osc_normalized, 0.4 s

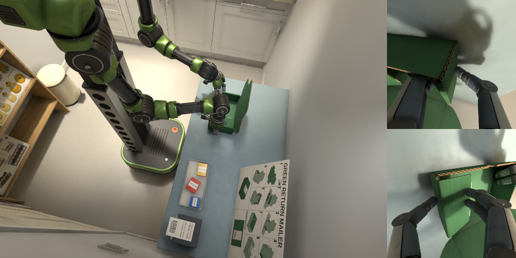R 489 -69 965, 3 40 -91, 0 91 40, 50, tips 0 -35 144, 12 33 146, -12 32 146. L 489 124 931, 43 -27 -86, 14 96 -23, 4, tips 0 12 144, 12 -9 144, -12 -8 144. Base. Camera 475 -634 2105, -8 40 -91, 97 22 1

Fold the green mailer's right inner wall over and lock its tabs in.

[-0.004, -0.011, -0.070, -0.311, 0.010, 0.001, 0.58, 0.000, 0.037, -0.001, 0.000, -0.020, 0.000, 0.000, -0.037, -0.004, 0.000, 0.002, 0.000, 0.000, 0.000, 0.000, 1.00, 0.000, 0.000, 0.000, 0.000, 0.000, 0.000, 0.000, 0.000, 0.000, 0.000, 0.000, 0.000]
